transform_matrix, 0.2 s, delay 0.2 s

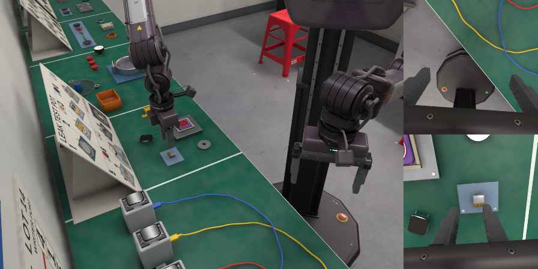R 247 -433 862, 0 0 -100, 73 68 0, 32. L 444 -1 989, 0 0 -100, 0 -100 0, 110. Base. Camera 971 -82 1517, -74 -25 -63, -28 96 -5
right matrix: -0.682 0.731 -0.001 0.247 0.731 0.682 0.001 -0.433 0.001 0.000 -1.000 0.862; gripper: 0.032
left matrix: 1.000 0.000 -0.002 0.444 0.000 -1.000 0.002 -0.001 -0.002 -0.002 -1.000 0.989; gripper: 0.110
base: 0.000 0.000 0.000

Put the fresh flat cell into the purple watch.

right matrix: -0.683 0.731 -0.002 0.254 0.731 0.683 0.001 -0.424 0.002 0.000 -1.000 0.840
left matrix: 1.000 0.000 -0.003 0.444 0.000 -1.000 0.002 -0.001 -0.003 -0.002 -1.000 0.989
